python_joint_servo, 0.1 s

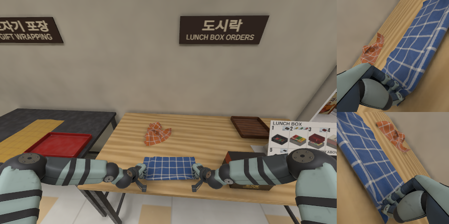R joints 104 29 37 108 12 34 -45, 518 -116 21, 9 6 -99, 94 32 10, 0, tips 12 30 104, 17 40 105, 3 39 105, -11 38 103. L joints 97 45 48 114 20 39 -51, 498 168 22, 8 -4 -100, -98 20 -9, 0, tips 13 -30 105, 18 -42 105, 3 -41 105, -10 -38 103. Torso joints 742. Base. Camera 144 6 695, 83 5 -56, 7 -100 0
right.servo_j([1.808, 0.497, 0.641, 1.883, 0.214, 0.592, -0.780])
right.gripper.move(0.000)
right.move_thumb(0.012, 0.030, 0.104)
right.move_index(0.017, 0.040, 0.105)
right.move_middle(0.003, 0.039, 0.105)
right.move_ring(-0.011, 0.038, 0.103)
left.servo_j([1.697, 0.779, 0.835, 1.988, 0.356, 0.686, -0.897])
left.gripper.move(0.000)
left.move_thumb(0.013, -0.030, 0.105)
left.move_index(0.018, -0.042, 0.105)
left.move_middle(0.003, -0.041, 0.105)
left.move_ring(-0.010, -0.038, 0.103)
torso.move(0.742)
base.move(0.000, 0.000, 0.000)

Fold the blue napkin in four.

right.servo_j([1.807, 0.496, 0.641, 1.883, 0.221, 0.587, -0.773])
right.move_thumb(0.014, 0.045, 0.099)
right.move_index(0.016, 0.031, 0.101)
right.move_middle(0.003, 0.036, 0.103)
left.servo_j([1.696, 0.777, 0.835, 1.986, 0.362, 0.678, -0.891])
left.move_thumb(0.015, -0.046, 0.099)
left.move_index(0.017, -0.034, 0.102)
left.move_middle(0.004, -0.036, 0.103)
